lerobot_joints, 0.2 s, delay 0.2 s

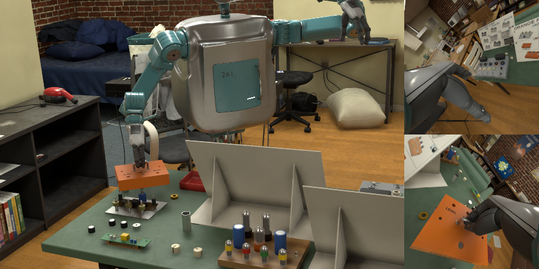R joints -29 21 39 135 31 -77 12, 273 -461 137, -1 -1 -100, 92 -39 0, 0, tips 15 43 124, 24 52 125, 7 52 125. L joints 94 66 -46 119 82 -105 47, 415 315 493, 0 0 -100, -100 0 0, 96, tips 15 12 123, 21 -106 124, 4 -106 125. Torso joints 389. Base. Camera 1996 -953 807, -88 37 -31, 41 91 -6
{"right_j1.pos": -28.9, "right_j2.pos": 20.9, "right_j3.pos": 39.3, "right_j4.pos": 134.5, "right_j5.pos": 30.6, "right_j6.pos": -76.8, "right_j7.pos": 11.5, "right_grip.pos": 0, "right_thumb_x.pos": 15.3, "right_thumb_y.pos": 43.3, "right_thumb_z.pos": 123.6, "right_index_x.pos": 23.8, "right_index_y.pos": 51.5, "right_index_z.pos": 125.2, "right_middle_x.pos": 6.7, "right_middle_y.pos": 51.7, "right_middle_z.pos": 124.5, "left_j1.pos": 93.8, "left_j2.pos": 65.7, "left_j3.pos": -45.7, "left_j4.pos": 119.2, "left_j5.pos": 81.9, "left_j6.pos": -105.2, "left_j7.pos": 46.7, "left_grip.pos": 100, "left_thumb_x.pos": 15.2, "left_thumb_y.pos": 12.0, "left_thumb_z.pos": 123.1, "left_index_x.pos": 21.2, "left_index_y.pos": -105.7, "left_index_z.pos": 124.2, "left_middle_x.pos": 4.1, "left_middle_y.pos": -106.2, "left_middle_z.pos": 125.3, "t1.pos": 389.3, "forward.pos": 0.0, "left.pos": 0.0, "turn_left.pos": 0.0}

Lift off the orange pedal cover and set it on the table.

{"right_j1.pos": -49.7, "right_j2.pos": 25.9, "right_j3.pos": 47.1, "right_j4.pos": 134.7, "right_j5.pos": 67.9, "right_j6.pos": -63.9, "right_j7.pos": -29.2, "right_grip.pos": 0, "right_thumb_x.pos": 17.4, "right_thumb_y.pos": 54.3, "right_thumb_z.pos": 119.6, "right_index_x.pos": 21.8, "right_index_y.pos": 45.5, "right_index_z.pos": 122.2, "right_middle_x.pos": 5.9, "right_middle_y.pos": 47.0, "right_middle_z.pos": 122.5, "left_j1.pos": 93.8, "left_j2.pos": 65.7, "left_j3.pos": -45.7, "left_j4.pos": 119.2, "left_j5.pos": 81.8, "left_j6.pos": -105.2, "left_j7.pos": 46.7, "left_grip.pos": 100, "left_thumb_x.pos": 15.2, "left_thumb_y.pos": 12.0, "left_thumb_z.pos": 123.1, "left_index_x.pos": 21.2, "left_index_y.pos": -105.7, "left_index_z.pos": 124.2, "left_middle_x.pos": 4.1, "left_middle_y.pos": -106.2, "left_middle_z.pos": 125.3, "t1.pos": 389.1, "forward.pos": 0.1, "left.pos": 0.0, "turn_left.pos": 0.0}
